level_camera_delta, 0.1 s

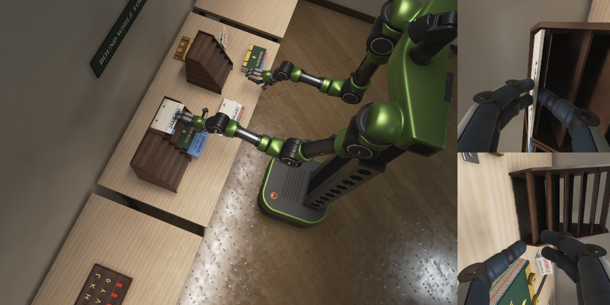R 235 1614 1051, -85 42 32, -40 -91 15, 18, tips 0 -18 145, 12 17 147, -12 17 146. L -131 1480 721, -92 16 35, 15 99 -6, 1, tips 0 11 146, 12 -8 147, -12 -7 148. Base. Camera 1723, 7 94 35, 100 -7 0

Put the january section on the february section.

R499500500t500500500i500501500m500500500 L528498489504500510499t500481489i500512492m500513492 B500500500
